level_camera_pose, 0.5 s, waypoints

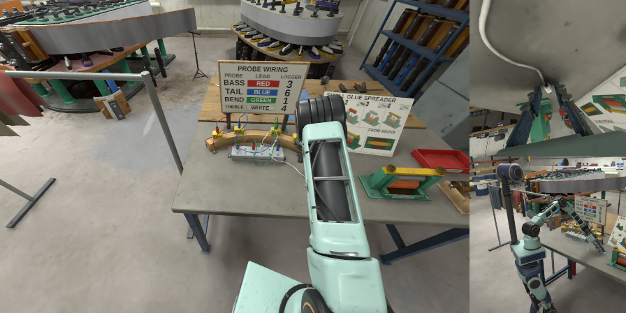R 487 687 520, 71 70 0, -1 1 100, 32. Base. Camera 711, 0 74 67, 100 0 0
R622672380571570500499501600032 B500500500

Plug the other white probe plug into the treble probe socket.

R622672380571570500498501600001
